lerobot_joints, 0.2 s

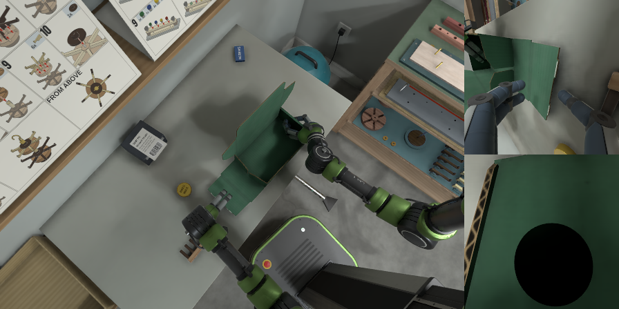R joints -8 -14 96 -65 -53 -36, 533 -256 31, 80 -1 -60, -3 100 -5, 3, tips 0 -15 142, 12 6 142, -12 5 145. L joints 2 -2 99 3 -93 -83, 474 138 39, 15 -67 -73, -8 72 -69, 51, tips 0 35 146, 12 -34 146, -12 -34 147. Torso joints 740. Base. Camera 328 210 1159, 22 -18 -96, -66 -75 -1
{"right_j1.pos": -7.6, "right_j2.pos": -14.5, "right_j3.pos": 95.7, "right_j4.pos": -65.1, "right_j5.pos": -53.0, "right_j6.pos": -36.1, "right_grip.pos": 3, "right_thumb_x.pos": 0.0, "right_thumb_y.pos": -15.0, "right_thumb_z.pos": 142.3, "right_index_x.pos": 11.5, "right_index_y.pos": 5.8, "right_index_z.pos": 141.9, "right_middle_x.pos": -11.5, "right_middle_y.pos": 5.4, "right_middle_z.pos": 145.0, "left_j1.pos": 2.3, "left_j2.pos": -2.2, "left_j3.pos": 99.0, "left_j4.pos": 2.9, "left_j5.pos": -93.4, "left_j6.pos": -83.0, "left_grip.pos": 41, "left_thumb_x.pos": 0.0, "left_thumb_y.pos": 34.8, "left_thumb_z.pos": 145.7, "left_index_x.pos": 11.5, "left_index_y.pos": -33.6, "left_index_z.pos": 146.4, "left_middle_x.pos": -11.5, "left_middle_y.pos": -34.0, "left_middle_z.pos": 146.7, "t1.pos": 739.8, "forward.pos": 0.0, "left.pos": 0.0, "turn_left.pos": 0.0}

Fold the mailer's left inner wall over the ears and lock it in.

{"right_j1.pos": -7.0, "right_j2.pos": -14.6, "right_j3.pos": 93.3, "right_j4.pos": -67.0, "right_j5.pos": -50.3, "right_j6.pos": -32.3, "right_grip.pos": 0, "right_thumb_x.pos": 0.0, "right_thumb_y.pos": 7.2, "right_thumb_z.pos": 131.2, "right_index_x.pos": 11.5, "right_index_y.pos": -2.9, "right_index_z.pos": 138.0, "right_middle_x.pos": -11.5, "right_middle_y.pos": -13.8, "right_middle_z.pos": 134.6, "left_j1.pos": 1.9, "left_j2.pos": -1.8, "left_j3.pos": 98.6, "left_j4.pos": 2.9, "left_j5.pos": -93.4, "left_j6.pos": -82.6, "left_grip.pos": 41, "left_thumb_x.pos": 0.0, "left_thumb_y.pos": 35.1, "left_thumb_z.pos": 145.7, "left_index_x.pos": 11.5, "left_index_y.pos": -33.1, "left_index_z.pos": 146.6, "left_middle_x.pos": -11.5, "left_middle_y.pos": -34.1, "left_middle_z.pos": 146.7, "t1.pos": 738.8, "forward.pos": 0.0, "left.pos": 0.0, "turn_left.pos": 0.0}
